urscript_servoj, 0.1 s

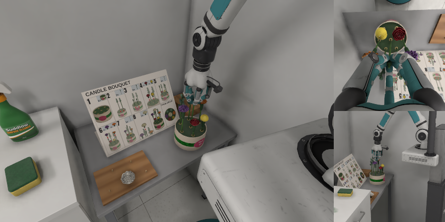R joints -4 23 124 -4 27 -40, 510 28 241, 9 -2 -100, 67 74 5, 10, tips 0 -13 147, 13 -4 147, 8 10 148, -8 11 148, -13 -4 148. Torso joints 797. Camera 20 334 628, 73 -27 -62, -33 -94 2
servoj([-0.0768, 0.4097, 2.1662, -0.0648, 0.4727, -0.7019])
rq_move(239)
set_thumb([0.000, -0.013, 0.147])
set_index([0.013, -0.004, 0.147])
set_middle([0.008, 0.010, 0.148])
set_ring([-0.008, 0.011, 0.148])
set_little([-0.013, -0.004, 0.148])
set_torso([0.797])

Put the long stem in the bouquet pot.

servoj([-0.0787, 0.3854, 2.1705, -0.0626, 0.4922, -0.7023])
set_thumb([0.000, -0.012, 0.146])
set_index([0.012, -0.003, 0.146])
set_middle([0.008, 0.011, 0.147])
set_ring([-0.007, 0.010, 0.147])
set_little([-0.012, -0.003, 0.147])
